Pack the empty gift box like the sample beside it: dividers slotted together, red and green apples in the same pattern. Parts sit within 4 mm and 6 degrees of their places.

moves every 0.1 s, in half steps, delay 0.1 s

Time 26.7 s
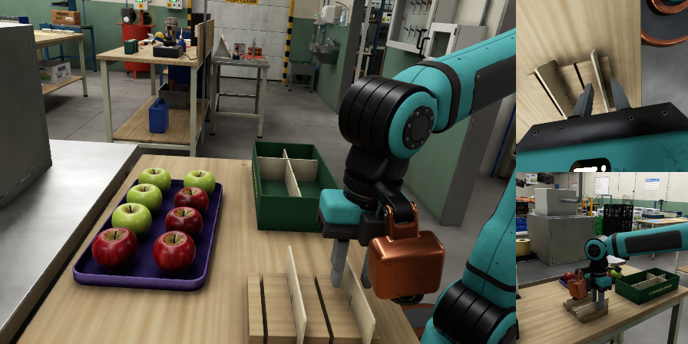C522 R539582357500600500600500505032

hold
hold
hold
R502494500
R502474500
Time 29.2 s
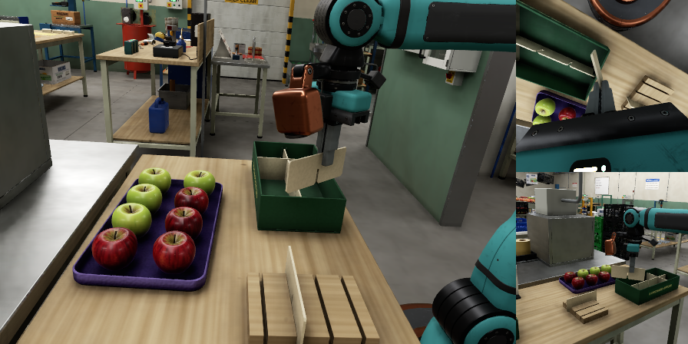C522 R534557407500600499564499423002

R490500598502552500500
R490500602502552500500
R490500602502550500500
R490502598502546500500
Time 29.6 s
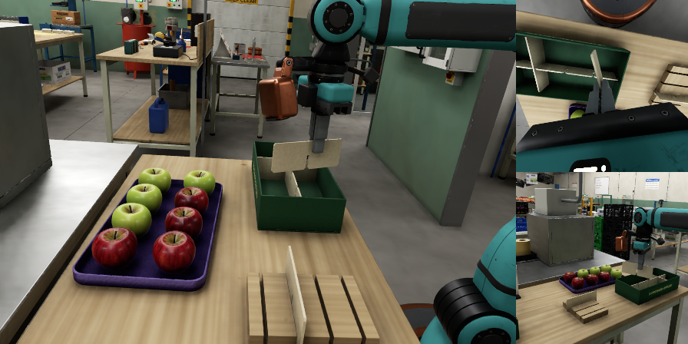C522 R532557423500600499539499408002

R492504590502542500500
R493510578502536500500
R494514568502530500500
R495522552502520500500
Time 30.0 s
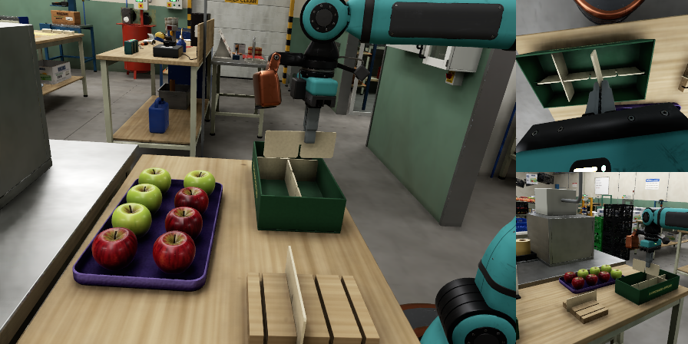C522 R531558437500600499515499401002

R498526536
R501520520
R501512510500502500500
hold
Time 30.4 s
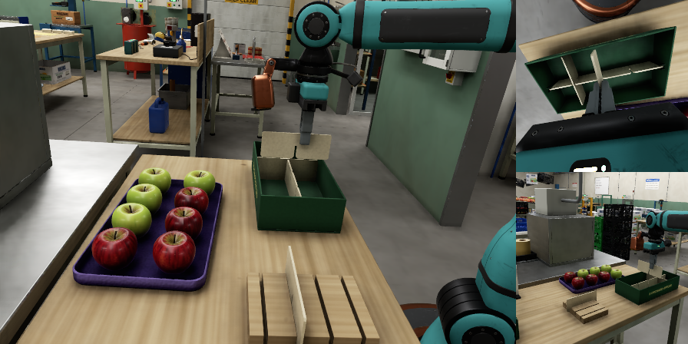C522 R530562444501600500506500400002

hold
hold
hold
R502516500
R500538500500502502500
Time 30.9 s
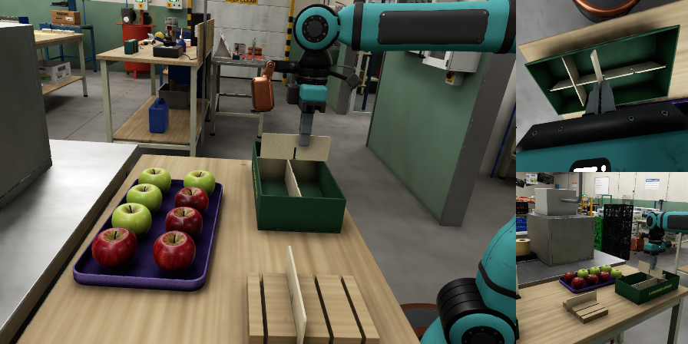C522 R530563445501600500506500400002

R500558500
R502568500
R502564498
R502556498
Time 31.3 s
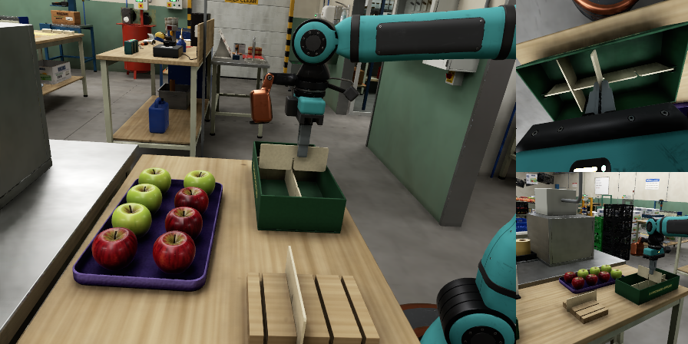C522 R530570445500600500505500400002

R502548498
R502542500
R502538500
R502532500
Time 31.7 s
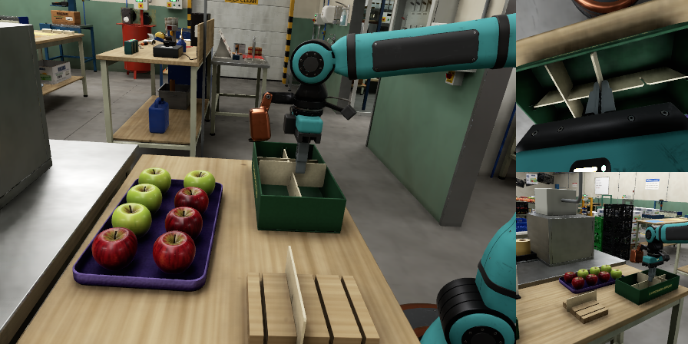C522 R530579445500600500505500400002

R502522500
hold
hold
hold
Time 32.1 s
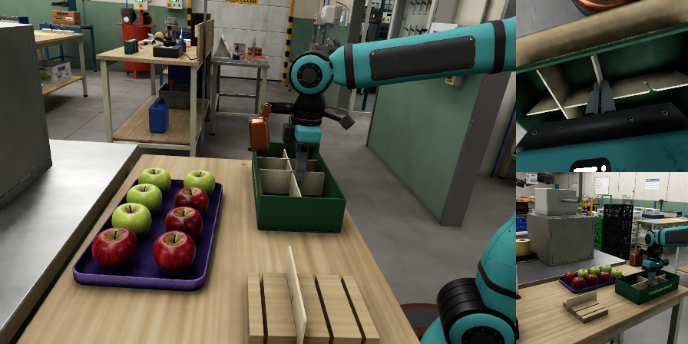C522 R530584445500600500505500400002

R502500500500500500520
hold
hold
hold
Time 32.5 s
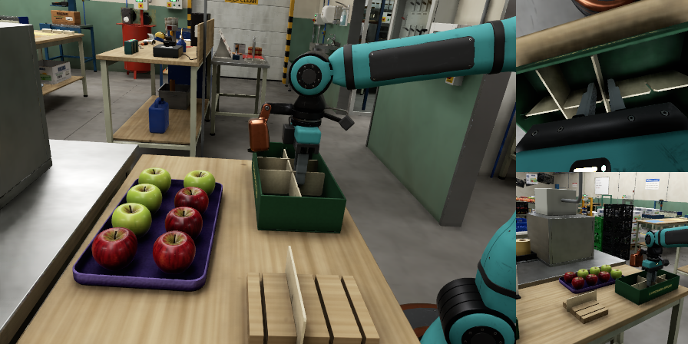C522 R530584445500600500505500400022

R502494498
R502476498
R502452498
R502416500
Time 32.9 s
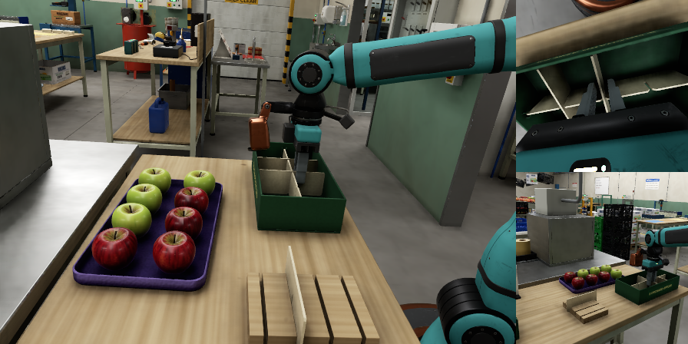C522 R530582445500600500505500400022

R500392496500498500500
R500390474500488500500
R495406446500474500510
R493438419500462500500
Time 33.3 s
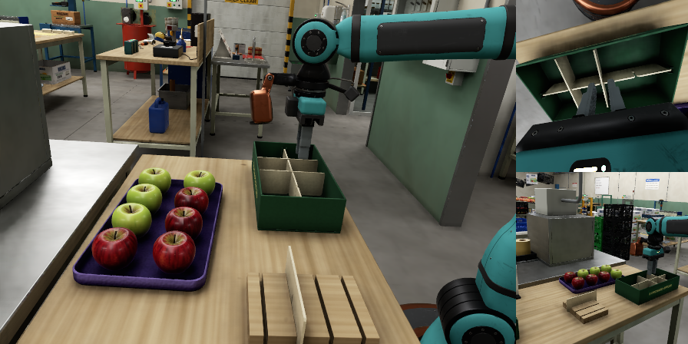C522 R530567443500600500508500400023

R492464405500456500500
R492486399500452500500
R492496399500450500500
R492502401498450500500
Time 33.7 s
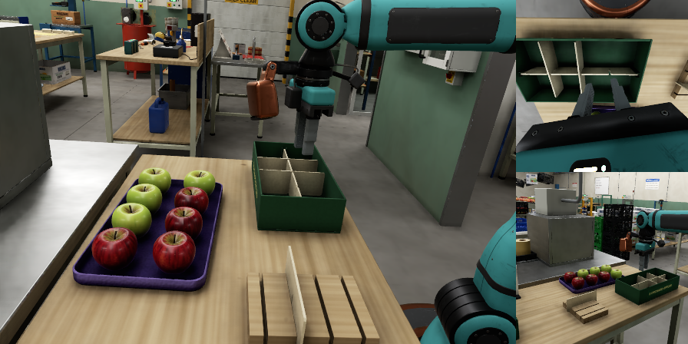C522 R528561428500600501532500405032

R492504403498450500500
R492504405498450500500
R492504407498450500500
R492504409498450500500
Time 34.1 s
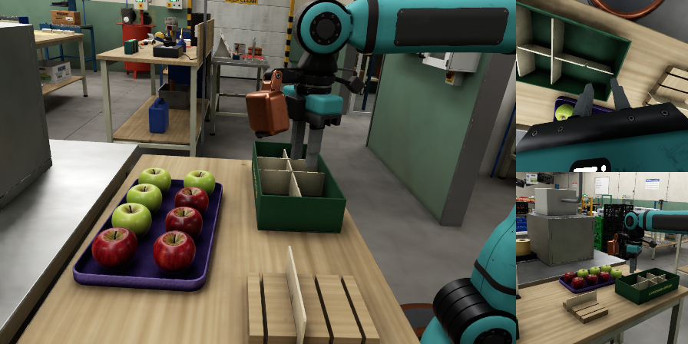C522 R526561413500600501557500418032

R492504411498450500500
R492504411498450500500
R492504409498450500500
R492502409498450500500
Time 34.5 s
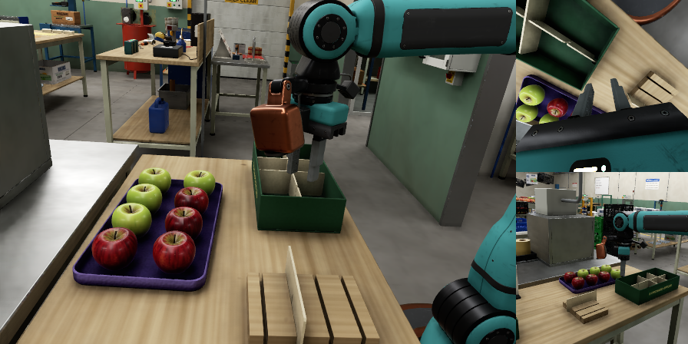C522 R524562399500600500577500437032

R492502409498452500500
R492502409500452500500
R492504407500450500500
R492504403498450500500
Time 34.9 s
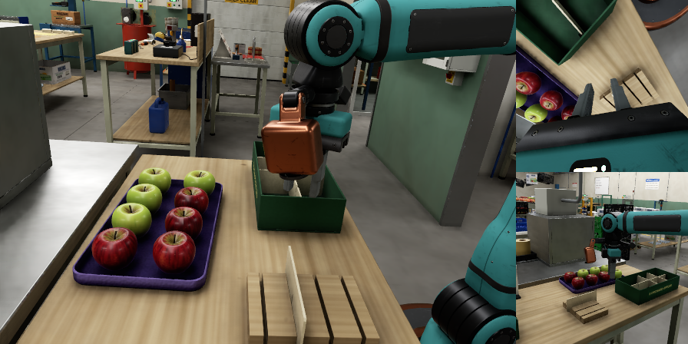C522 R523563384500600500592500460032

R492504403498450500500
R492506405498454500500
R494506411498458502500
R493512419498464500500
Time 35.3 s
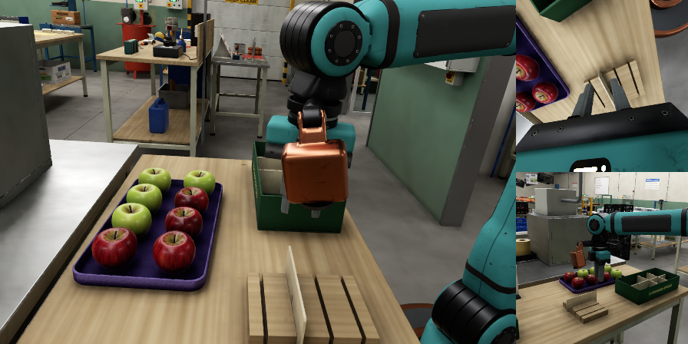C522 R521564369500600500599500486032

R495518428498468500500
R496524444500476500500
R498526462
R499520480
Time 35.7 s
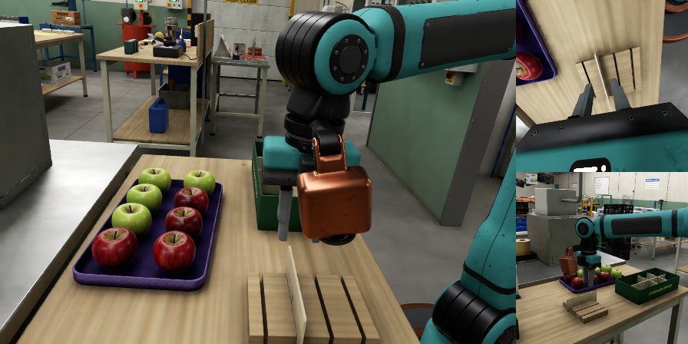C522 R519567358500600500600500503032

R501510492498498500500
R502502498498498500500
hold
hold
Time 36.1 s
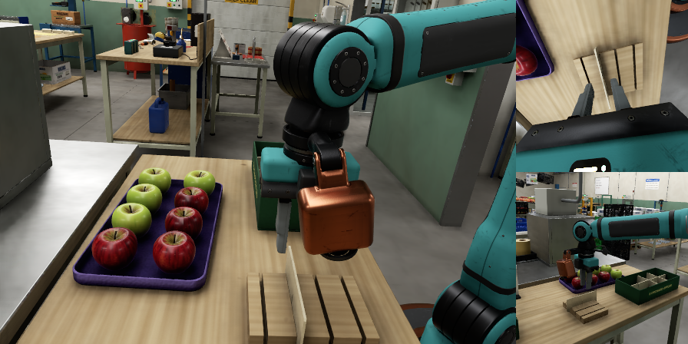C522 R519569356500600500600500505032

hold
hold
hold
R502498504
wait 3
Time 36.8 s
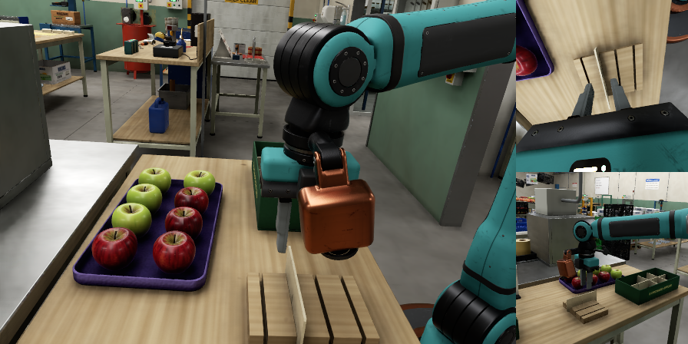C522 R519569356500600500600500505032

hold
R502516500
R502534500
R502552500
R502558500
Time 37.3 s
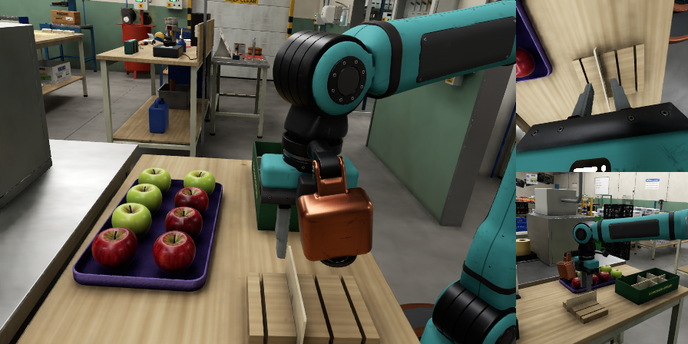C522 R519573356500600500600500505032

R502554500
R502546500
R502528502
hold
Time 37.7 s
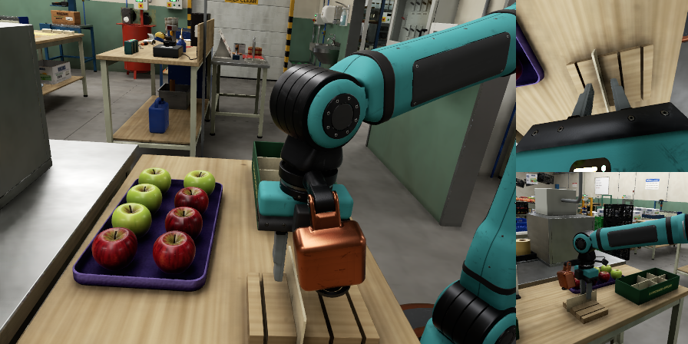C522 R519581356500600500600500505032

hold
R502498500500500500468
hold
hold
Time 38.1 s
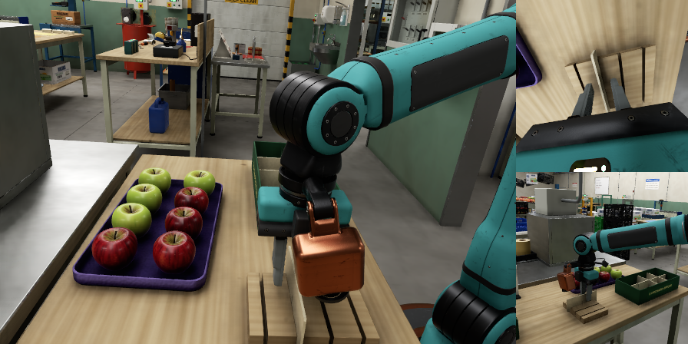C522 R519583356500600500600500505022

hold
R502494502
R502476502
R502454502
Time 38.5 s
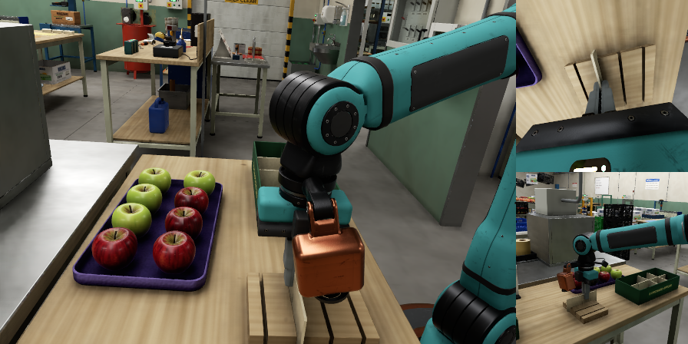C522 R519582356500600500600500505002

R502424502
R502404502500502502500
R503398510500508500500
R507404522500516500500
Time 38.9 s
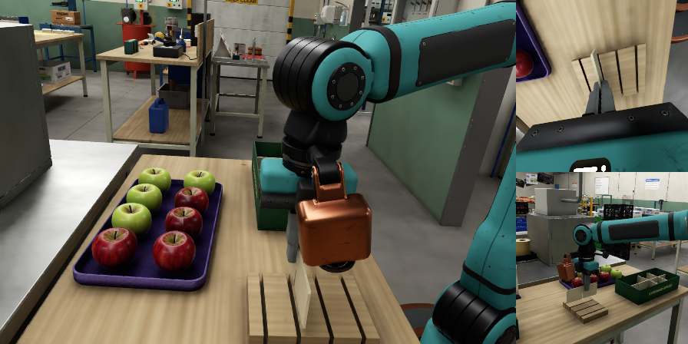C522 R519571356500600500600500505002

R509424543500526500500
R510444559500536500500
R512464571500544500500
R513480575500546500500
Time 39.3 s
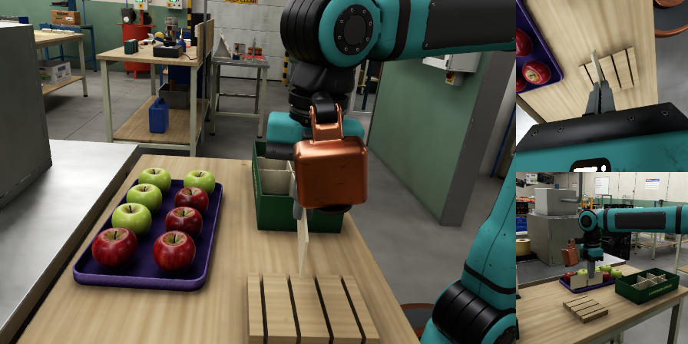C522 R520559362500600499599500490002

R513490577502548500500
R515494577502548500500
R513496577502550500500
R515498575500550500500
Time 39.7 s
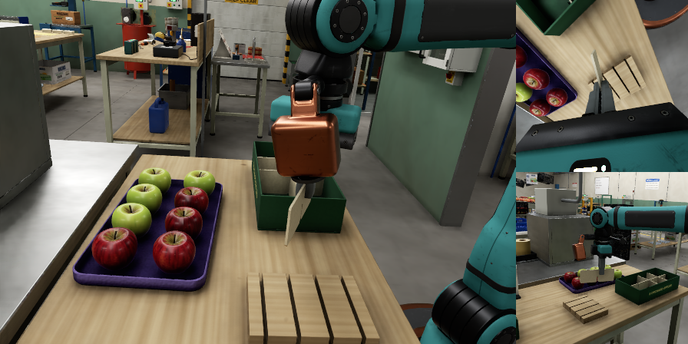C522 R522558374500600500593500464002

R513498573500550502500
R514498571500548500500
R514498571502548500500
R514498571502548500500
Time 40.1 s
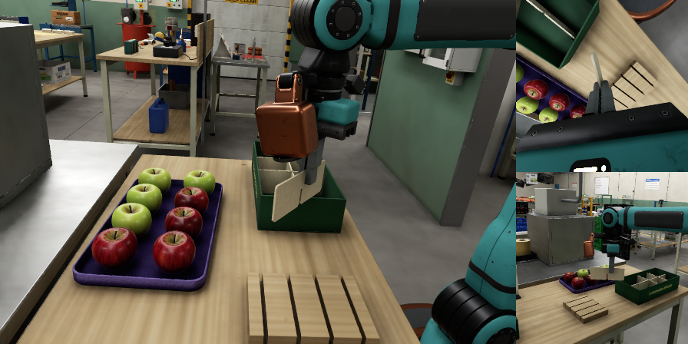C522 R524558386500600499580499440002

R514498571502550500500
R514498571500550500500
R514498571500550500500
R514498571502548500500
